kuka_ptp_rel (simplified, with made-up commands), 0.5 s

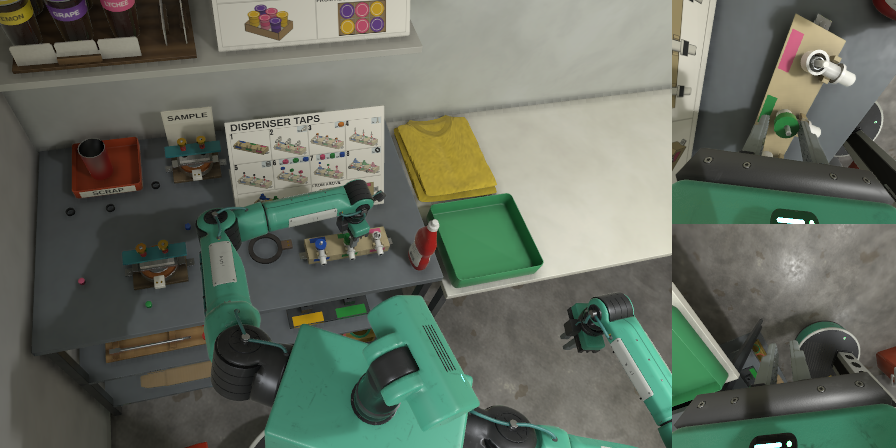R joints 68 85 -75 116 -94 85 -77, 452 -479 167, -1 1 -100, -95 -30 0, 17. L joints 66 31 -76 90 -110 90 8, 619 142 72, -1 -1 -100, -74 -68 1, 41. Torso joints 727. Base. Camera -205 86 1453, 53 6 -85, 28 -96 10

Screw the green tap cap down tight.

L: PTP_REL {A1 -4.77, A2 -1.42, A3 7.03, A4 0.15, A5 -4.70, A6 4.43, A7 55.10}
